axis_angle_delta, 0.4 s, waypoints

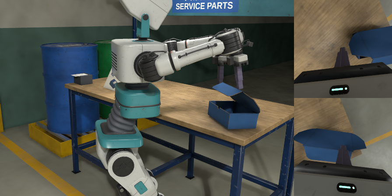R 548 -80 209, 22 -1 -98, -3 -100 0, 0. L 584 187 161, 0 -10 -99, -4 -99 10, 0. Base. Camera -266 -1378 542, 24 93 -26, 97 -25 1

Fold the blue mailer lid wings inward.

right position: -4.0 0.1 -7.3; rotation: -0.09 0.97 -0.25 0.5; gripper: 0.3
left position: 0.2 0.0 -0.1; rotation: 0.27 0.96 0.05 0.2; gripper: 0.0
base: 0.0 0.0 0.0
